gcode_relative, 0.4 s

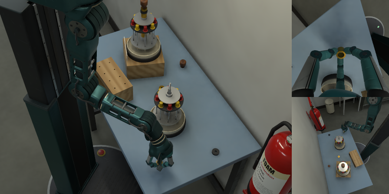R 346 -8 45, 0 0 -100, -99 17 0, 20, tips 0 -17 152, 17 10 152, -16 9 152. Base. Camera 619 -771 1503, -25 56 -79, 91 42 1

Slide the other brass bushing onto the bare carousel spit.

G91 G1 X-3.0 Y34.0 Z73.7 A0.3 B0.5 C2.6 S5.3
M100 (thumb) 0.0 0.4 -0.5
M100 (index) -1.3 -0.9 -0.4
M100 (middle) 1.2 -1.3 -1.2
